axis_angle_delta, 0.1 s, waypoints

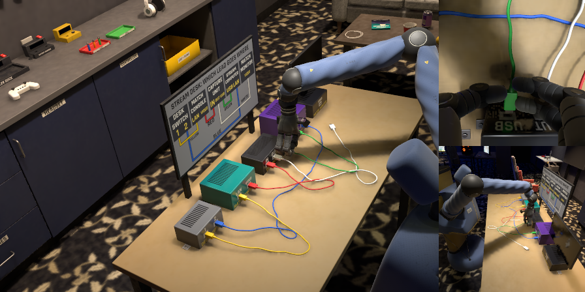R 763 -135 834, -5 8 -100, -35 93 10, 8, tips 0 -18 159, 15 9 160, -15 16 159. Base. Camera -437 959 2022, 69 -44 -57, -61 -78 -13

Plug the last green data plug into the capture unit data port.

position: 1.2 0.4 0.0; rotation: -0.84 -0.52 -0.16 0.1; gripper: 0.0; thumb: 0.0 1.6 -0.9; index: 0.0 -1.3 -0.7; middle: 0.0 -1.3 -0.6
base: 0.0 0.1 0.0
